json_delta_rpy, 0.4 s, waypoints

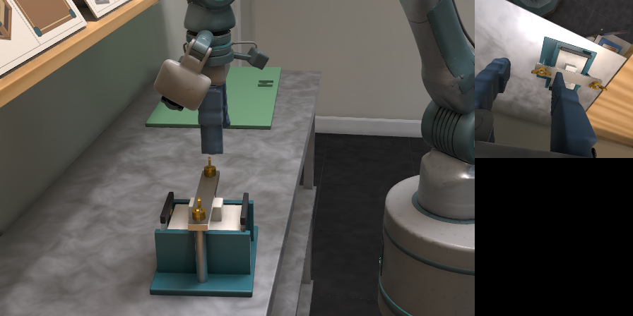R 335 486 181, 1 -1 -100, -36 93 -1, 71. Base. Camera -118 1296 574, 41 -81 -41, -90 -44 -2

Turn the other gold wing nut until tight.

{"arm": {"position": {"x": -41.6, "y": -12.8, "z": 39.7}, "rotation": {"roll": -0.3, "pitch": 0.2, "yaw": 0.2}, "grip": 1.00}, "base": {"forward": 0.3, "left": -0.6, "turn_left": 0.0}}
